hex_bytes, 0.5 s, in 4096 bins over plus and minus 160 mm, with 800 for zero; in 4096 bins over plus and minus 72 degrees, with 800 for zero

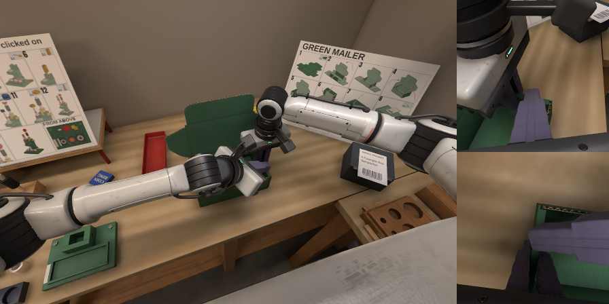R 101 532 373, 0 100 1, -95 0 -30, 9. L 107 468 329, 60 63 50, 64 0 -77, 0. Base. Head -17 51. Camera 553, 0 77 64, 100 0 0

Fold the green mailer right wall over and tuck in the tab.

7F881571F7FB808801D7892680D74D800800800FFF800800800800800
